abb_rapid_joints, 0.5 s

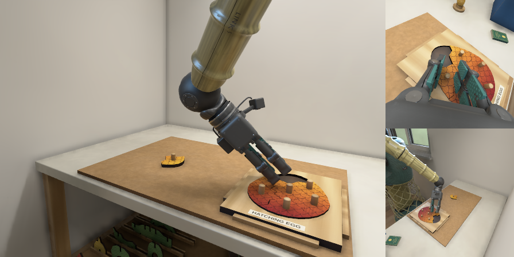R joints 123 12 31 100 86 74 142, 810 -209 58, 30 -66 -69, -91 -41 0, 32. Torso joints 575. Camera 287 -280 256, 86 45 -23, 47 -88 3
MoveAbsJ [123.2,11.9,31.4,100.4,86.3,74.3,142.5], vmax, fine, tool0;
g_MoveTo 31.8;
Set_torso [575.0];

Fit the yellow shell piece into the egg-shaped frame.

MoveAbsJ [125.7,9.1,35.1,99.7,89.1,76.0,139.4], vmax, fine, tool0;
